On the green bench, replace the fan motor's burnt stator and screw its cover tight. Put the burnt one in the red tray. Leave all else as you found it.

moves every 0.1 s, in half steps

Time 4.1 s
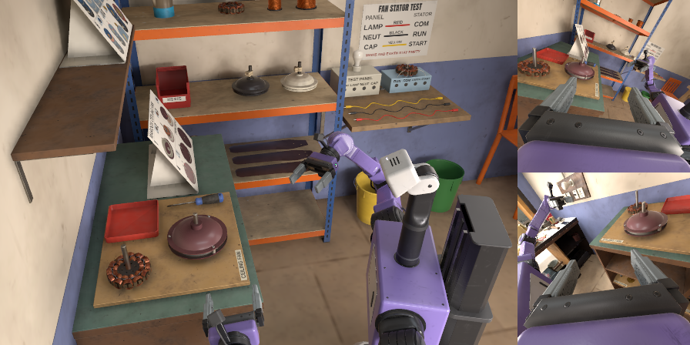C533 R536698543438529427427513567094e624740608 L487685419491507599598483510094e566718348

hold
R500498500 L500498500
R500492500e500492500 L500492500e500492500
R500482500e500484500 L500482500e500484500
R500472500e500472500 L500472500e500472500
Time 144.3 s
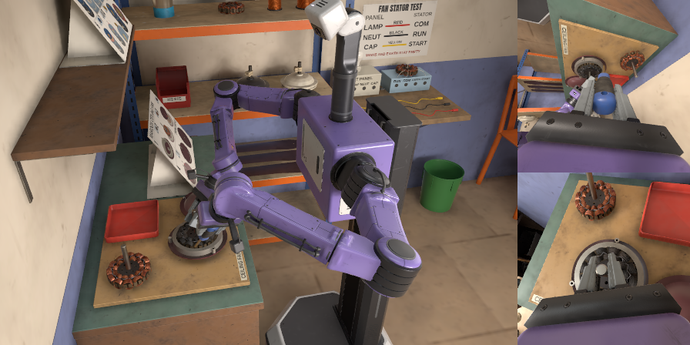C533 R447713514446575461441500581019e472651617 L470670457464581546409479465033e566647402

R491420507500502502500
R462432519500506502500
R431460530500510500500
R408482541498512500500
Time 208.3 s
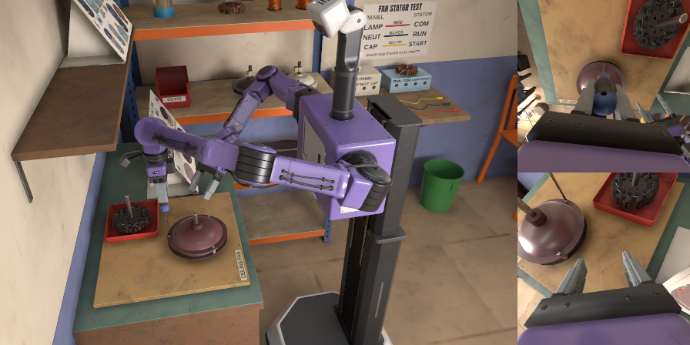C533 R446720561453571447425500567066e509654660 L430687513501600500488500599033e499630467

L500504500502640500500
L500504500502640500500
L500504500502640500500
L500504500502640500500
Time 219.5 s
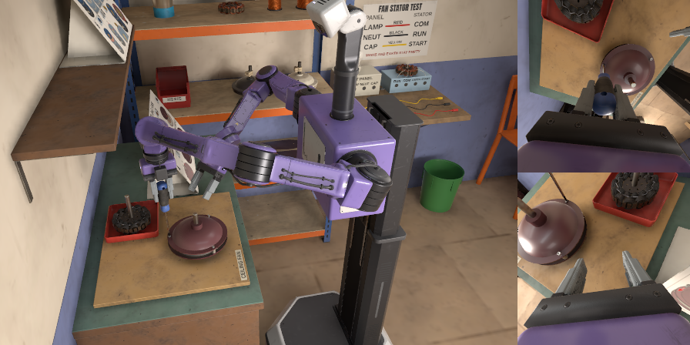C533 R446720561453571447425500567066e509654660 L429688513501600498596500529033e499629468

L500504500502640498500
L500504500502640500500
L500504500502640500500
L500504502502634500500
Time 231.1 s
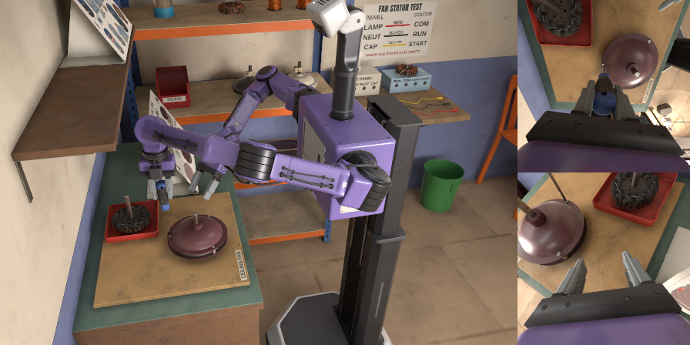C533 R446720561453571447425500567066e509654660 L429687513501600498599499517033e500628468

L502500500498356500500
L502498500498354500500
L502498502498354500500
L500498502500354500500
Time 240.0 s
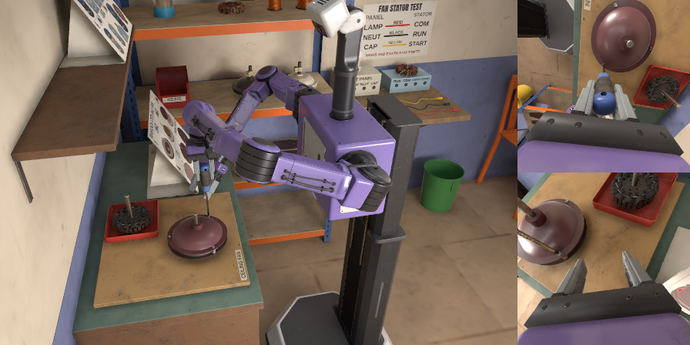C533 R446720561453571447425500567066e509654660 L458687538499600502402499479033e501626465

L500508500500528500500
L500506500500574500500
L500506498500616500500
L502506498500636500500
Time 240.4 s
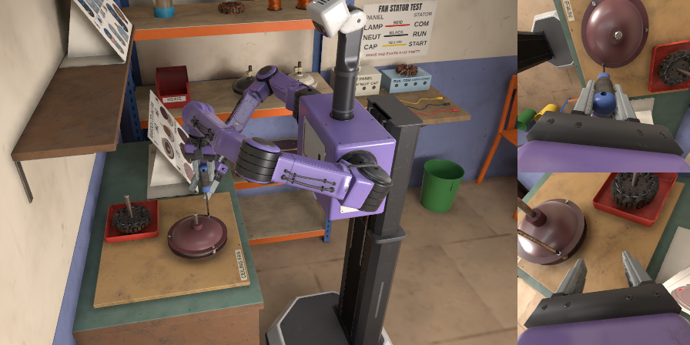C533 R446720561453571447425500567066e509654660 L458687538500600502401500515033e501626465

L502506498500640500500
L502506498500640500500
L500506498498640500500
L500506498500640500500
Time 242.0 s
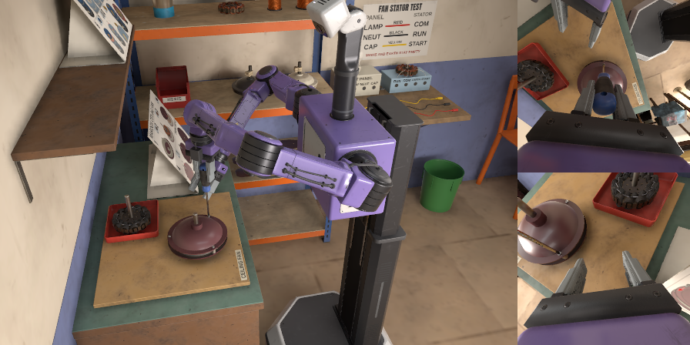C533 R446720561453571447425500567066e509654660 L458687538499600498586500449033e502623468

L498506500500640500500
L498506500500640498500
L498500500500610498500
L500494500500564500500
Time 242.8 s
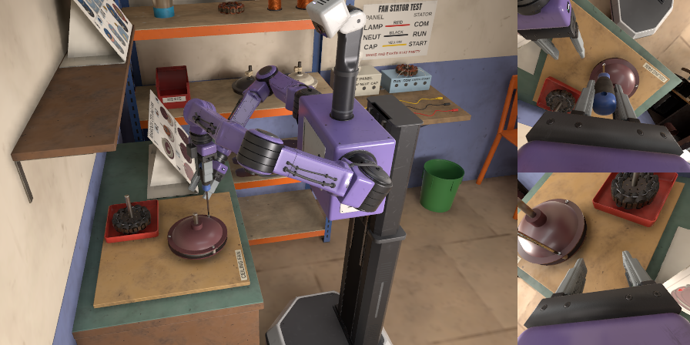C533 R446720561453571447425500567066e509654660 L457686538498600498565500424033e502622468

L500498498500356500500
L500498500500354500500
L502500500500356500500
L502500500500356500500
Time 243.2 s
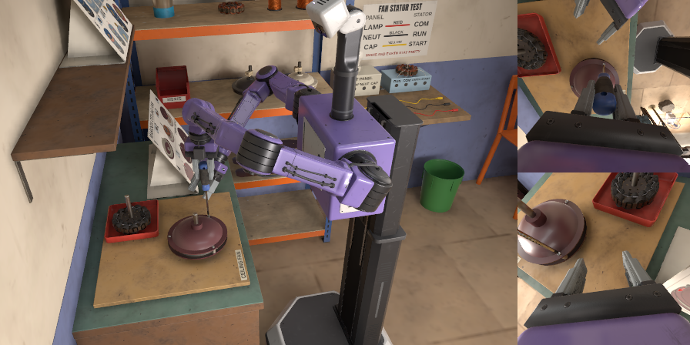C533 R446720561453571447425500567066e509654660 L457686538500600498600500492033e502622468

L502500500500356500500
L502500500500354500500
L502500500498354500500
L502500500498354500500
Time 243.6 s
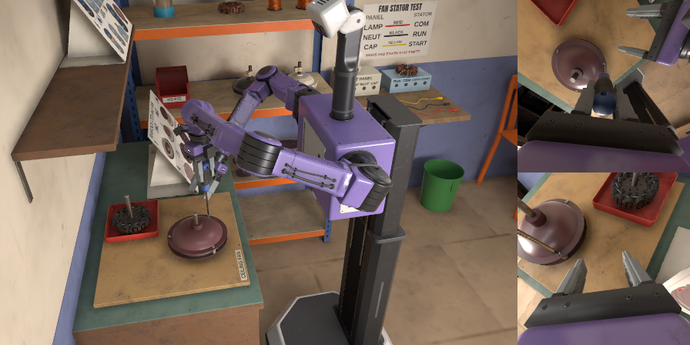C533 R446720561453571447425500567066e509654660 L458686538502600499560500580033e502623468

L500498502498354500500
L500498502500354502500e500498496
L500498502500356502500
L502500500500356500500
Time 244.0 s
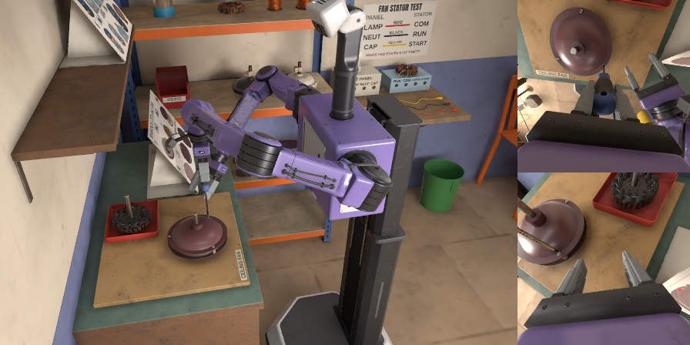C533 R446720561453571447425500567066e509654660 L458686538501600500475500597033e502623467

L502500500500356500500
L500500500500354500500
L498500502500354500500
L498500500500354500500
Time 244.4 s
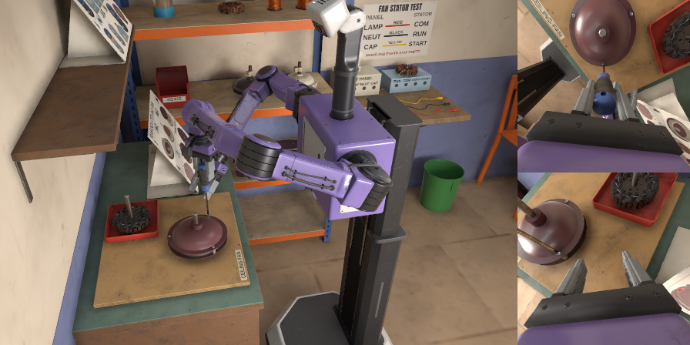C533 R446720561453571447425500567066e509654660 L458686538500600502409499541033e502624466

L498502500500370500500
L500504500500394500500
L500508500500430500500
L500510500500464500500
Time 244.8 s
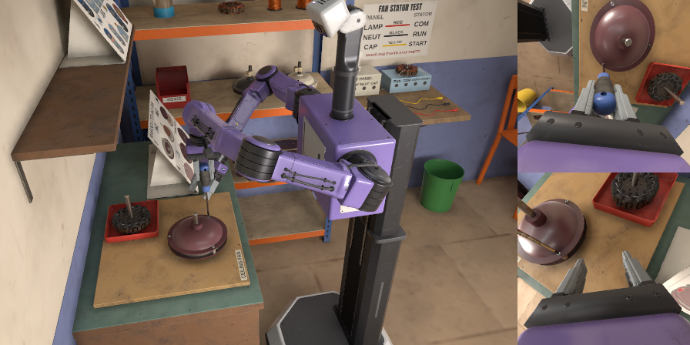C533 R446720561453571447425500567066e509654660 L457687538499600502401499484033e501625466

L500508498
L500506498
hold
hold
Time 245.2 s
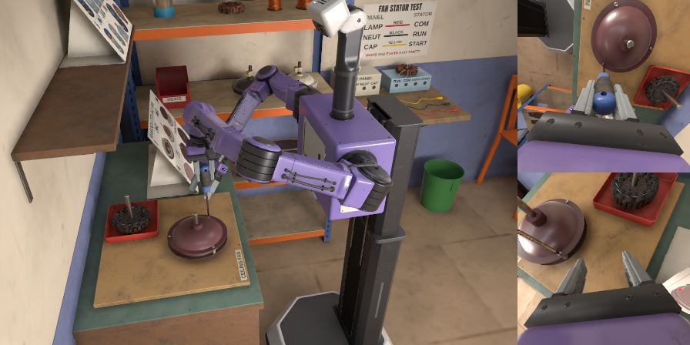C533 R446720561453571447425500567066e509654660 L458687538499600502402499479033e501625465

L500506500498548500500
L500506500500596500500
L502506500500632500500
L502506498500640500500
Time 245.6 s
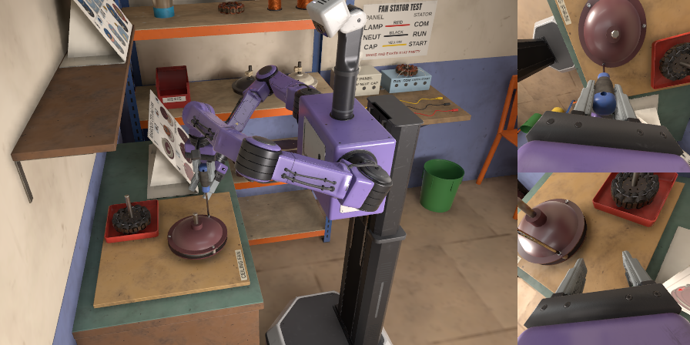C533 R446720561453571447425500567066e509654660 L458687538500600502406499533033e501625466

L502506498500640500500
L500506498500642500500
L500506498500642500500
L500506498500642500500
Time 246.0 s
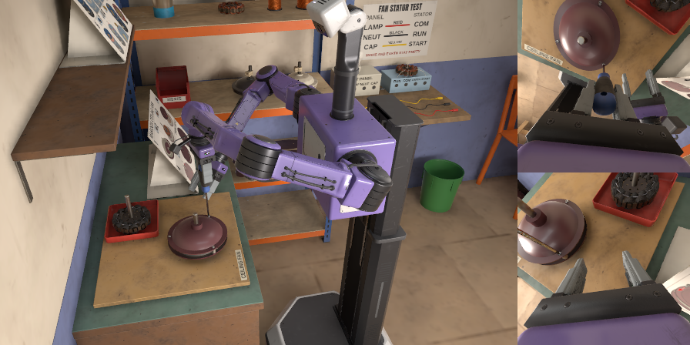C533 R446720561453571447425500567066e509654660 L458687538502600501464499593033e501625466

L500506498500640500500
L500506498500640500500
L500506498500640500500
L500506498500642500500
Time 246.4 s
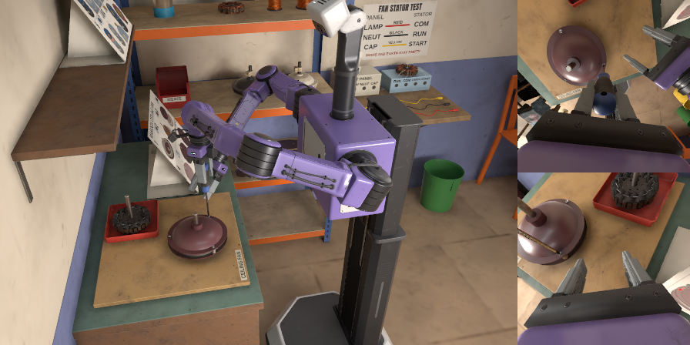C533 R446720561453571447425500567066e509654660 L458688538502600499546500589033e501624467

L498506498500642500500
L498506498500642500500
L498506498500640500500
L498506498500640500500
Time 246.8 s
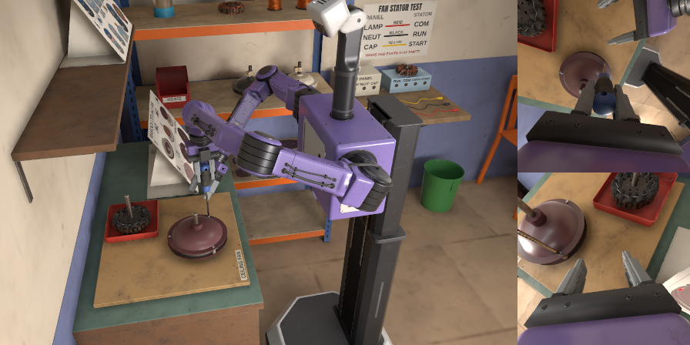C533 R446720561453571447425500567066e509654660 L458688538501600498597500523033e502623468

L498506500500642500500
L498506500500642500500
L498506500500642500500
L498506500500640500500
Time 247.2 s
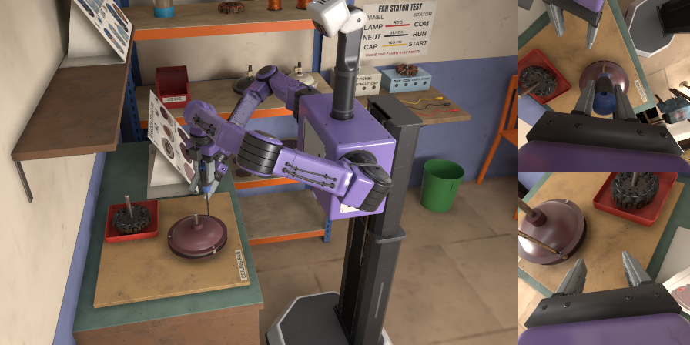C533 R446720561453571447425500567066e509654660 L458688538499600498587500451033e502623468

L498506500500640500500
L498504500500634500500
L498498500500594500500
L500492500498540500500
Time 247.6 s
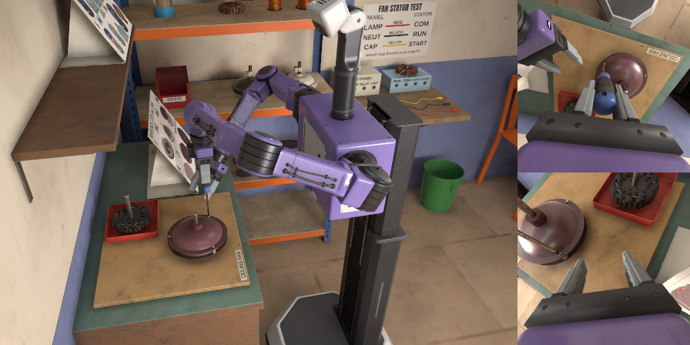C533 R446720561453571447425500567066e509654660 L457688538498600499524500403033e502623467

L500490500498464500500
L502492498498406500500e503490508
L502496498500368500500e502494506
L502498498500358500500
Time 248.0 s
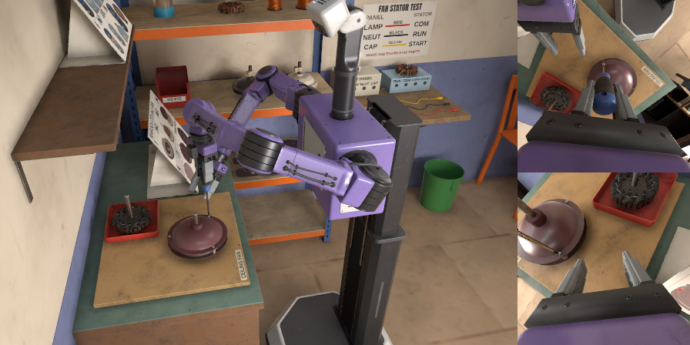C533 R446720561453571447425500567066e509654660 L457686538499600498572499430033e502621468

L500498500500356502500
L502500500500356502500
L502500500500354502500
L504500500500354500500
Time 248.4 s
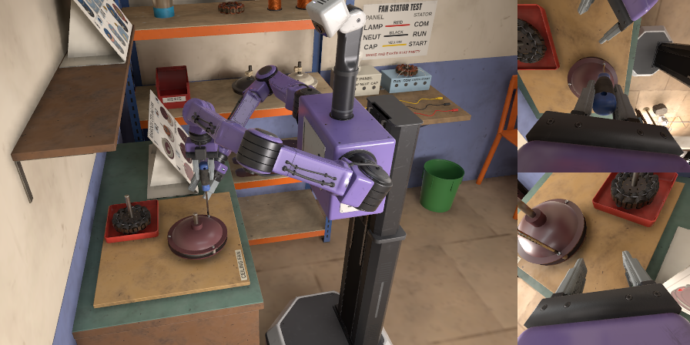C533 R446720561453571447425500567066e509654660 L458686538500600497600500501033e502622468

L502498500500354500500
L502500500500356500500
L500500500500356500500
L500500500500354500500
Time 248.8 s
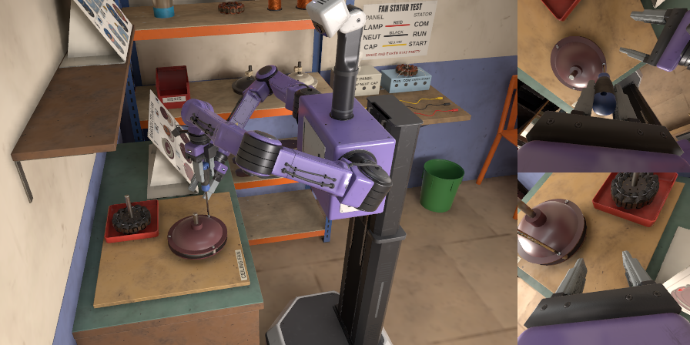C533 R446720561453571447425500567066e509654660 L458686538502600499553500585033e502623468

L500498502500354500500e502500496
L500498502500354500500
L502500502500356500500
L502500502498354500500
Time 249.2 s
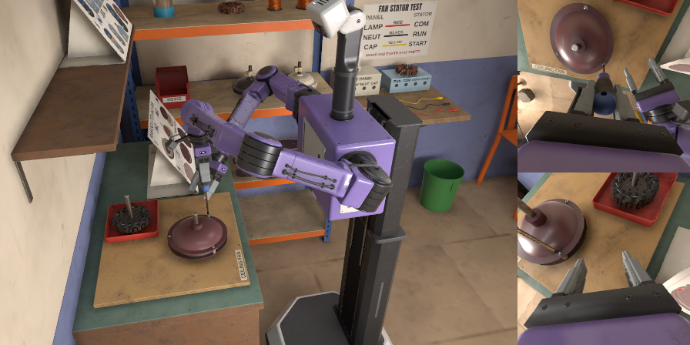C533 R446720561453571447425500567066e509654660 L458686538502600501477499597033e502623467

L500500502498354500500
L498498500498354500500
L498498500500356500500
L500500500500360500500
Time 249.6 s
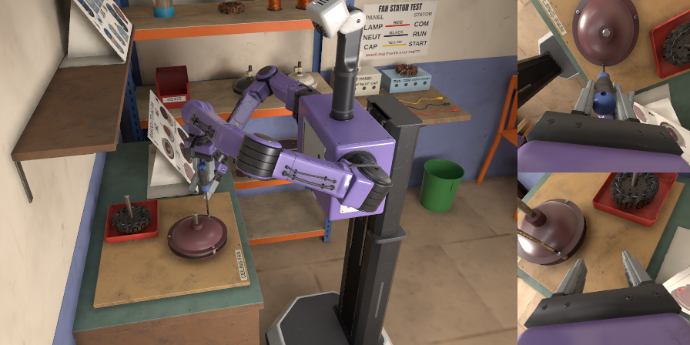C533 R446720561453571447425500567066e509654660 L458686538500600502406500533033e502624466

L500504500500380500500
L500508500500406500500
L500510500500444500500
L500510500
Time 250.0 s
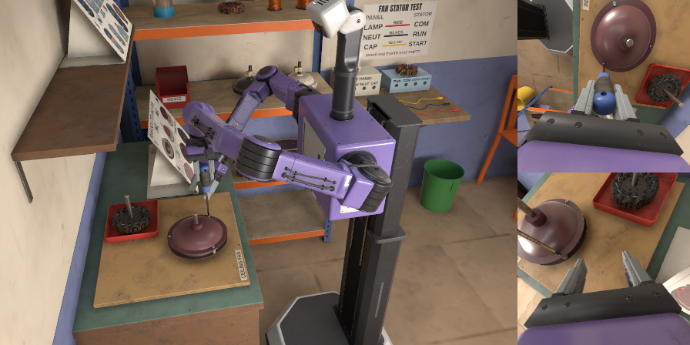C533 R446720561453571447425500567066e509654660 L457687538499600502402500480033e501624466

hold
hold
hold
L500506498500548500500
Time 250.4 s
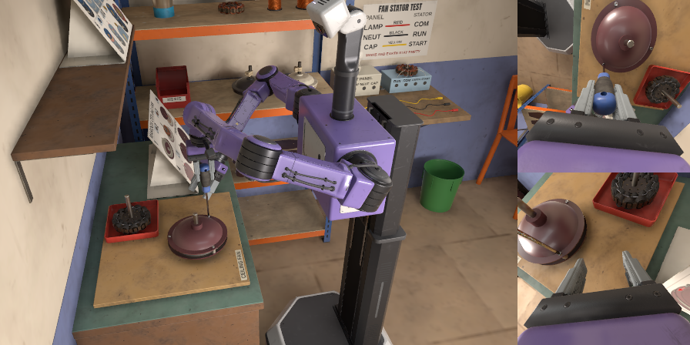C533 R446720561453571447425500567066e509654660 L458688538499600502402499479033e501625466

L500506498500596500500
L500506498500632500500
L500506498500638500500
L502506498500640500500
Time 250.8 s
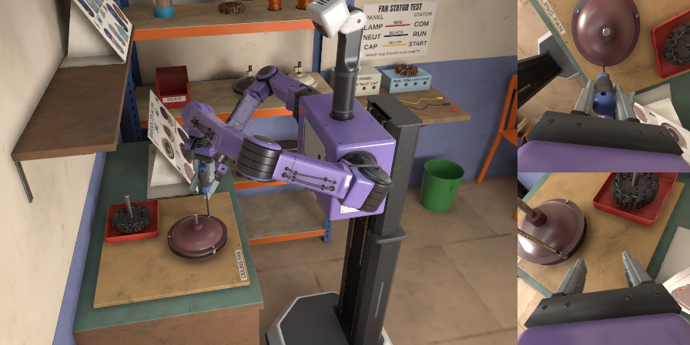C533 R446720561453571447425500567066e509654660 L458688538501600502410500543033e501625466

L502506498500642500500
L500506498500642500500
L500506498500642500500
L500506498500640500500
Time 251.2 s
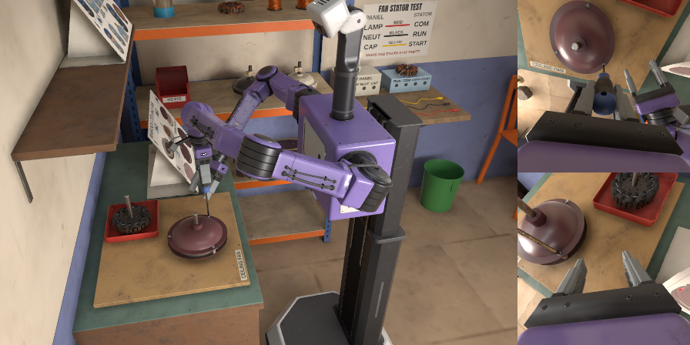C533 R446720561453571447425500567066e509654660 L458688538502600501484500599033e501624467

L500506498500640502500
L500506498500640500500
L498506498500642500500
L498506498500642500500
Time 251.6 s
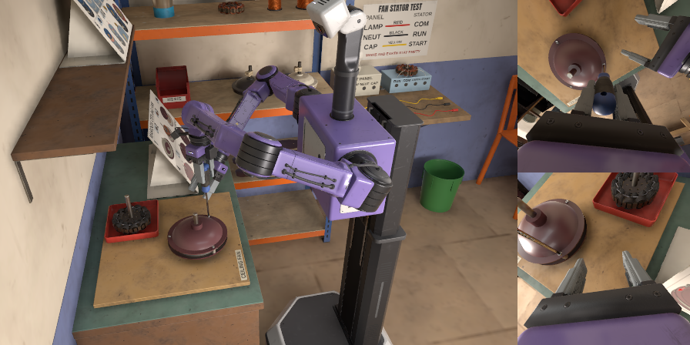C533 R446720561453571447425500567066e509654660 L458688538502600499555500583033e502624468

L498506498500642500500
L498506498500642500500
L498506498500642500500
L498506500500640500500
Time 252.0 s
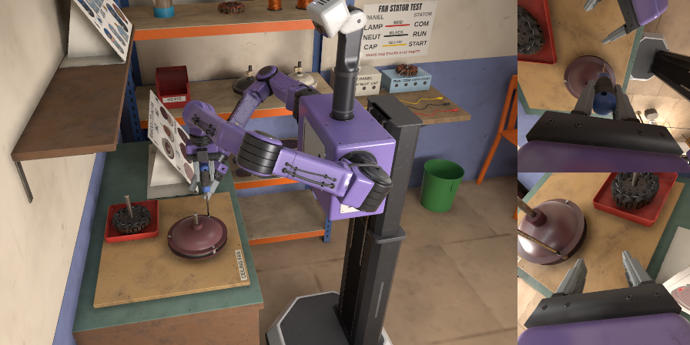C533 R446720561453571447425500567066e509654660 L458688538500600498600500502033e502623468

L498506500500640500500
L498506500500640500500
L498506500500642500500
L498506500500642498500
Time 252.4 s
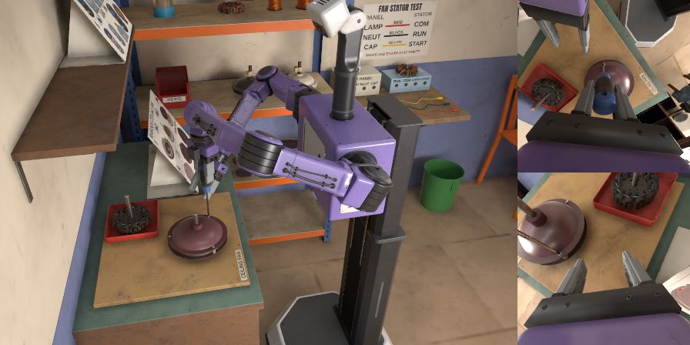C533 R446720561453571447425500567066e509654660 L457688538498600498567500426033e502623468

L498504500500634500500
L498498500500594500500
L500492500500540500500
L500490500498464500500e503488508
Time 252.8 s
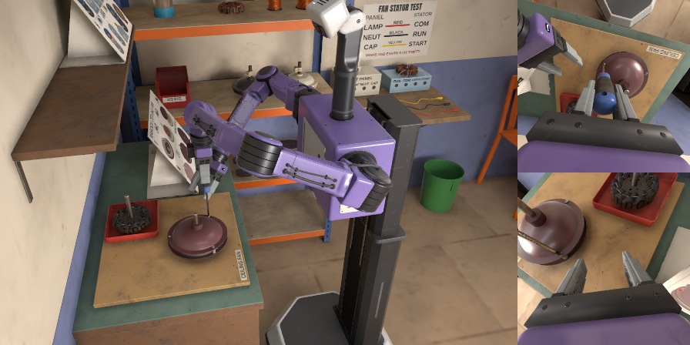C533 R446720561453571447425500567066e509654660 L457687538498600499524500403033e502622467

L502492500498406500500e503488510
L502496498498368500500
L502498498500358500500
L500498498500354500500
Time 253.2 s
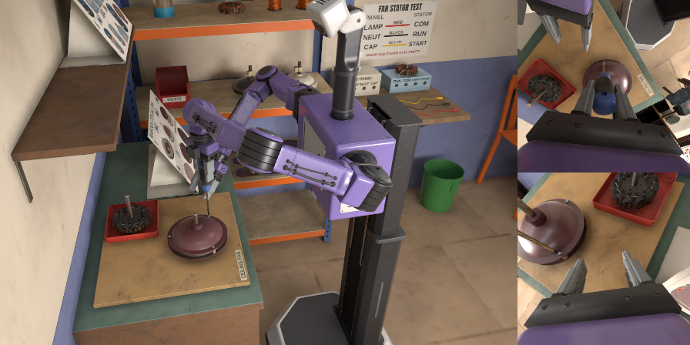C533 R446720561453571447425500567066e509654660 L457686538499600497585499448033e503621468

L502500500500354502500
L502500500500354502500
L504500500500356502500
L502498500500356500500
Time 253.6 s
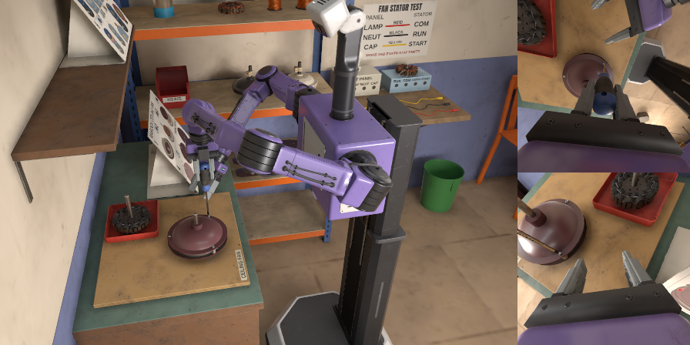C533 R446720561453571447425500567066e509654660 L458687538501600497594500534033e502622469

L502498500500356500500
L502500500500354500500
L502500502500354500500
L500500502500354500500e500500496
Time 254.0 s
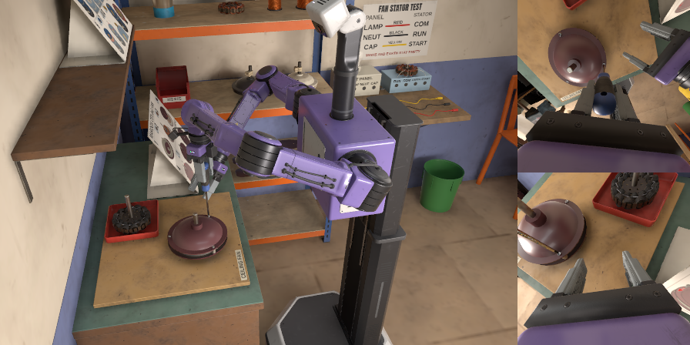C533 R446720561453571447425500567066e509654660 L458687538502600499532500595033e502623468

L500498502500356500500
L500500502500356500500
L500500502500354500500
L500500500498354500500
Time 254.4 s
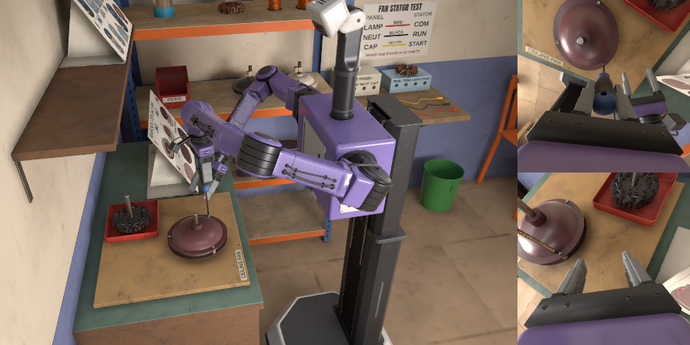C533 R446720561453571447425500567066e509654660 L458687538502600502456499590033e502623467

L498498500498354500500
L500498500498354500500
L498500500500358500500
L500504500500380500500
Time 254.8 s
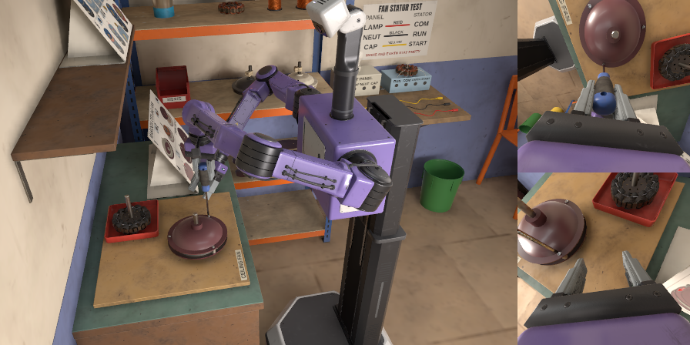C533 R446720561453571447425500567066e509654660 L457687538500600502401499512033e502623466

L498508500500408500500
L500510500500446500500
L500510500500474500500
hold
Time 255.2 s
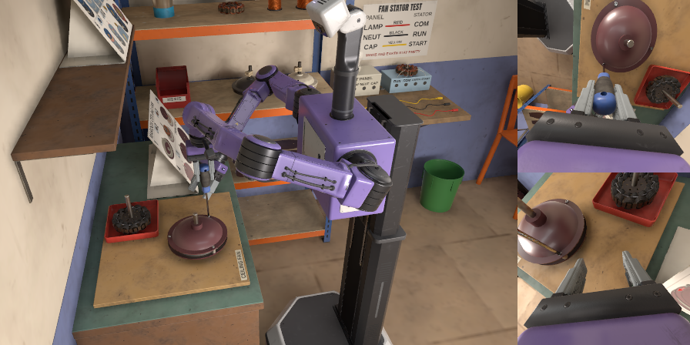C533 R446720561453571447425500567066e509654660 L457688538499600502402500479033e501624466

hold
hold
L500506498500548500500
L500506500500596500500
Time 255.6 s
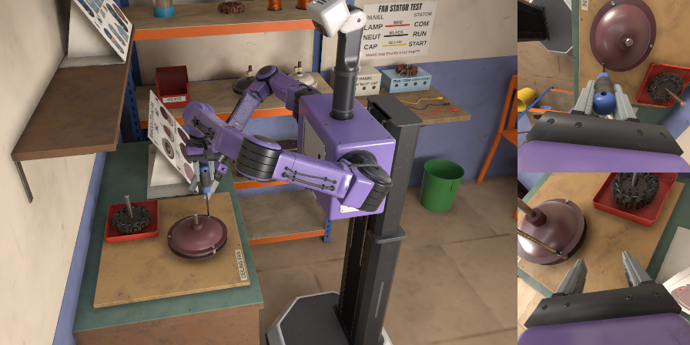C533 R446720561453571447425500567066e509654660 L458688538499600503400500492033e501624466

L502506498500634500500
L502506500500640500500
L502506498500642500500
L500506498500640500500
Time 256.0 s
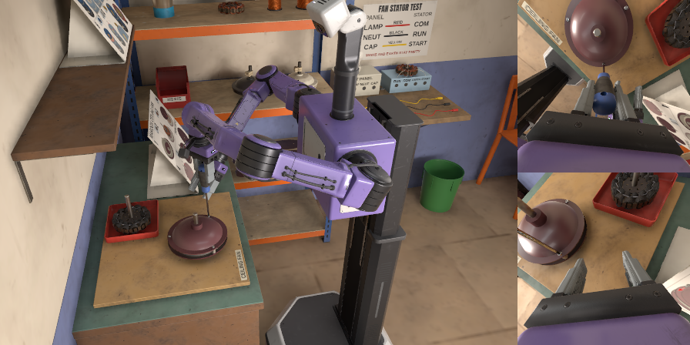C533 R446720561453571447425500567066e509654660 L458688538501600502428500570033e501624466

L500506498500640500500
L500506498500640500500
L500506498500642500500
L500506498500642500500
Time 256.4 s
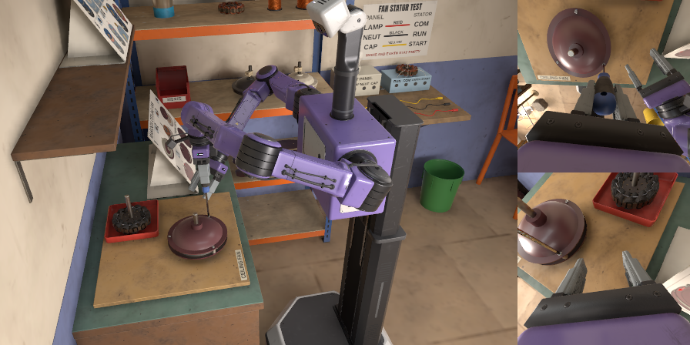C533 R446720561453571447425500567066e509654660 L458688538503600500505500600033e501624467

L500506498500642500500
L500506498500642500500
L498506498500642500500
L498506498500642500500
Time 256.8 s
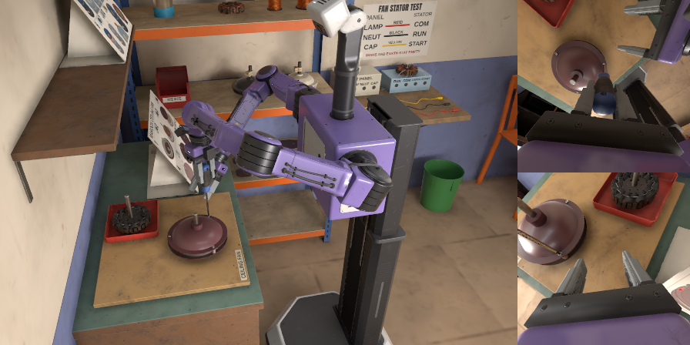C533 R446720561453571447425500567066e509654660 L458688538502600498572500569033e502623468

L498506498500640500500
L498506498500640500500
L498506498500642498500
L496506498500642498500
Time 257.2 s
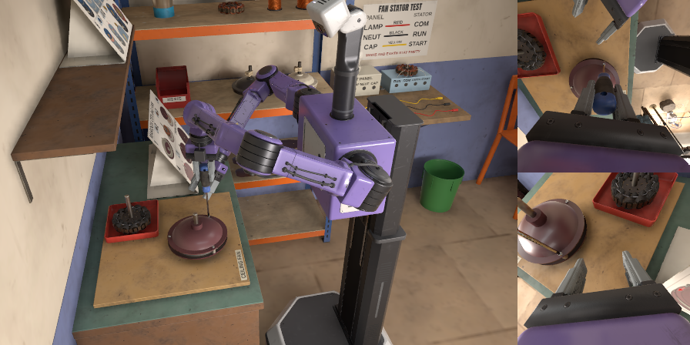C533 R446720561453571447425500567066e509654660 L458688538499600497598500480033e502622468

L498506500500642498500
L498506500500640500500
L498506500500642500500
L498504500500634500500
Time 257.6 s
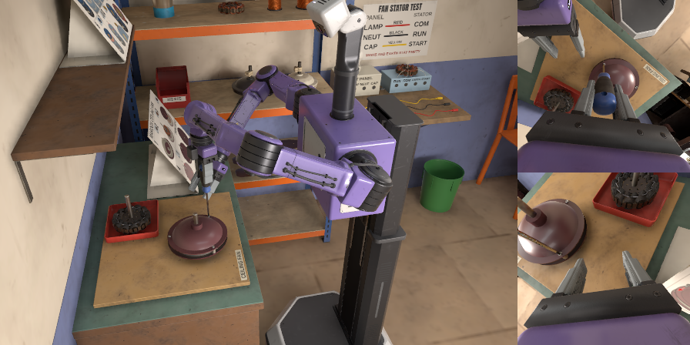C533 R446720561453571447425500567066e509654660 L457688538498600498559500419033e502622468

L498498500500594500500
L500492500500540500500
L500490500498464500500e505488506
L502492500498406500500e505488510
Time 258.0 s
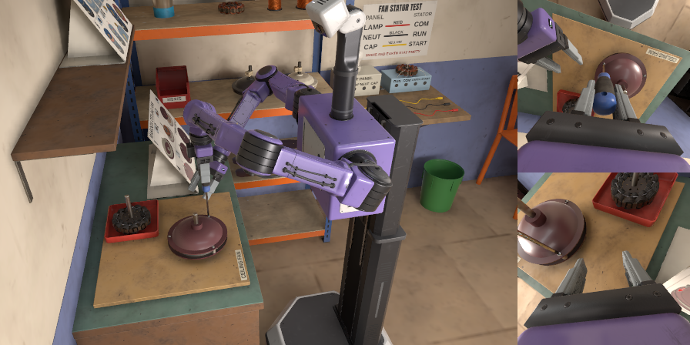C533 R446720561453571447425500567066e509654660 L457687538498600499537499407033e502622467

L502496498498368500500
L502498498500358500500
L500498498500354502500
L502500498500354502500
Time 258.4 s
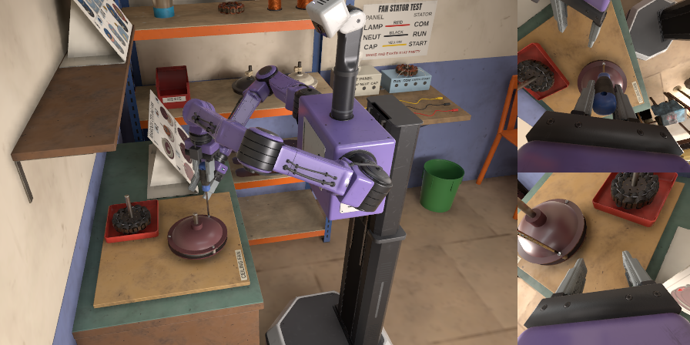C533 R446720561453571447425500567066e509654660 L457687538499600497590499457033e503621469

L502500500500354502500
L504500500500356500500
L502498502500356500500
L502498502500356500500
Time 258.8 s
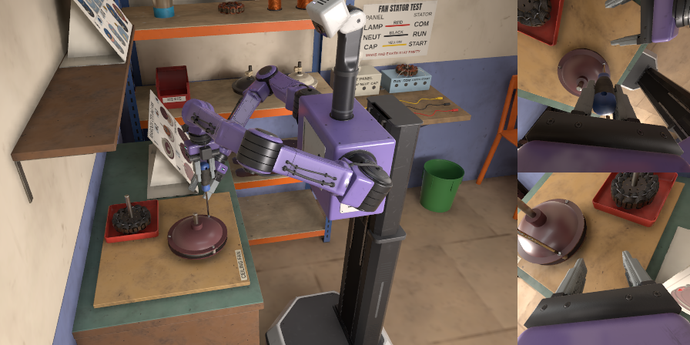C533 R446720561453571447425500567066e509654660 L458687538501600498584500554033e502622469

L502500502500354500500
L502500500500354500500
L502500500500354500500
L500498500500354500500
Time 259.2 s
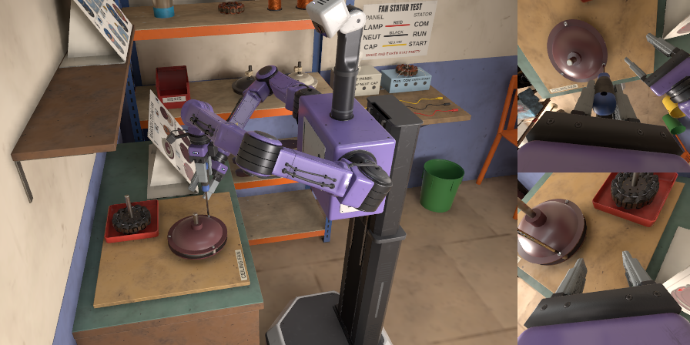C533 R446720561453571447425500567066e509654660 L458687538502600500510500599033e502623468

L500500502500356500500e502496496
L500500502500356500500
L500500502498356500500
L500498500498354500500
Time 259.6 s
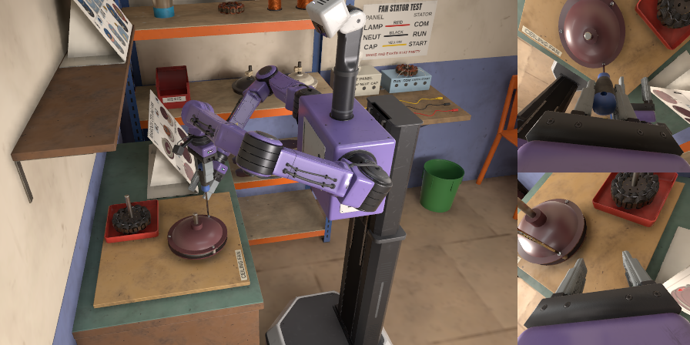C533 R446720561453571447425500567066e509654660 L458687538501600502429500571033e502622467

L498498500500354500500
L498500500500358500500
L498504500500378500500
L500508500500406500500
